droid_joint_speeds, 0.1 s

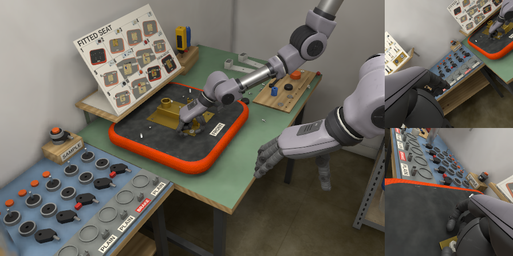R joints 17 -1 51 -3 -29 3, 557 -256 53, 3 1 -100, 100 -2 3, 15, tips 15 25 108, 23 66 110, 5 44 74, -11 40 66, -27 38 59. L joints 10 36 124 52 -89 -18, 475 325 399, 6 7 -100, -74 67 0, 96, tips 15 12 123, 26 -105 124, 5 -106 125, -16 -106 122, -40 -102 103. Torso joints 653. Base. Camera 755 751 893, -16 -77 -62, -97 22 -3

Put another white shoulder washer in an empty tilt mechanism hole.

[0.07, -0.01, -0.11, -0.02, 0.04, 0.02, 0.85, 0.000, 0.000, 0.000, 0.000, 0.000, 0.000, 0.000, 0.000, 0.000, 0.000, 0.000, 0.000, 0.000, 0.000, 0.000, 0.00, 0.00, 0.00, 0.00, 0.00, 0.00, 0.00, 0.000, 0.000, 0.000, 0.000, 0.000, 0.000, 0.000, 0.000, 0.000, 0.000, 0.000, 0.000, 0.000, 0.000, 0.000, 0.000, 0.000, 0.000, 0.00]
